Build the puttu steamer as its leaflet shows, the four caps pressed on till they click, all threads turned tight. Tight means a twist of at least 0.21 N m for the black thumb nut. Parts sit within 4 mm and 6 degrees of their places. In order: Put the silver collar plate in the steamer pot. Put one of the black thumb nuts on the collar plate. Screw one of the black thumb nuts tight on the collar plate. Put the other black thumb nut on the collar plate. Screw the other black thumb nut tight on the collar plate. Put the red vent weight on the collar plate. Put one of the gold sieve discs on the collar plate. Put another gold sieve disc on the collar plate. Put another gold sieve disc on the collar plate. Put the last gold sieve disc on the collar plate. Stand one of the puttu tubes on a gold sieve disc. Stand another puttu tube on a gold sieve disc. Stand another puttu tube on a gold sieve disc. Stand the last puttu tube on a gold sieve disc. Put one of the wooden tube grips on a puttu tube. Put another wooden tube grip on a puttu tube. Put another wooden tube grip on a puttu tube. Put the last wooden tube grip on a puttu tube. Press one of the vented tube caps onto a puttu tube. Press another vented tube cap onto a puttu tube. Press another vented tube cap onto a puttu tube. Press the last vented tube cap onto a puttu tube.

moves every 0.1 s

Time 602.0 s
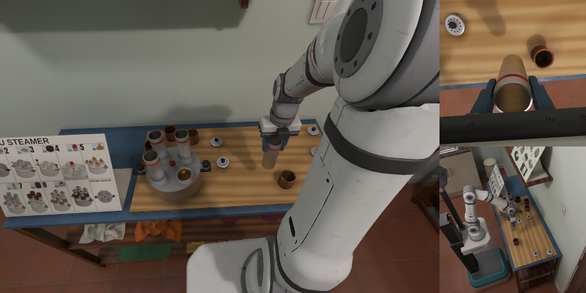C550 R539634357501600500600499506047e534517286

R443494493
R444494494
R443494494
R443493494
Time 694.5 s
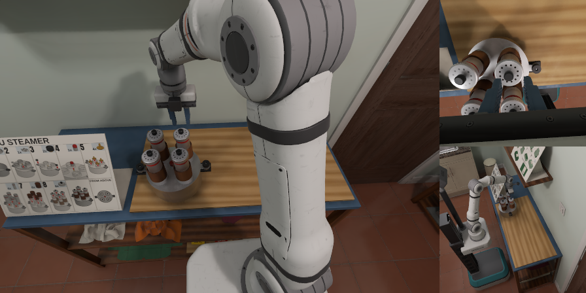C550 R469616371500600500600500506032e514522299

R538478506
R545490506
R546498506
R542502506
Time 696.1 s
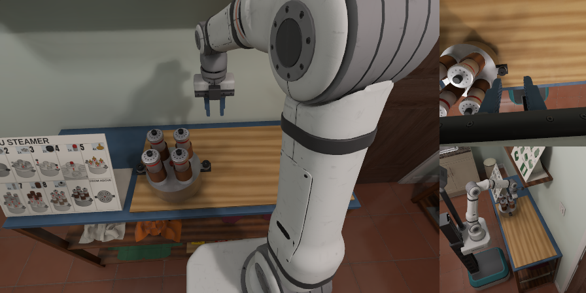C550 R495611375500600500600500506032e524519294

done
